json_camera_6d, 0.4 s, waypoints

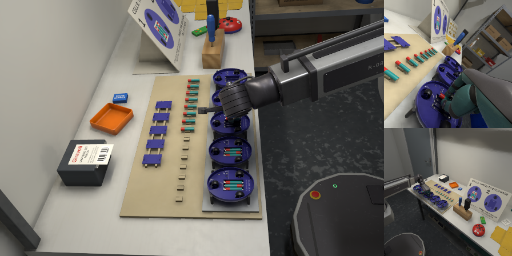R 121 -32 1057, 11 61 79, 8 -79 60, 0, tips 15 40 122, 16 60 122, 7 33 74, -8 29 67, -17 31 60. Base. Camera 778, -10 -72 -69
{"arm": {"position": [0.121, -0.032, 1.057], "rotation": [-0.991, 0.002, 0.137, 0.082, -0.793, 0.603], "gripper": 0.000, "thumb": [0.015, 0.040, 0.122], "index": [0.016, 0.060, 0.122], "middle": [0.007, 0.033, 0.074], "ring": [-0.008, 0.029, 0.067], "little": [-0.017, 0.031, 0.060]}, "base": [0.000, 0.000, 0.000]}

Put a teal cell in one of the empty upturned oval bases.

{"arm": {"position": [0.121, -0.029, 1.060], "rotation": [-0.991, 0.001, 0.135, 0.083, -0.786, 0.612], "gripper": 0.000, "thumb": [0.015, 0.042, 0.121], "index": [0.016, 0.059, 0.122], "middle": [0.007, 0.033, 0.074], "ring": [-0.008, 0.029, 0.065], "little": [-0.017, 0.031, 0.061]}, "base": [0.000, 0.000, 0.000]}
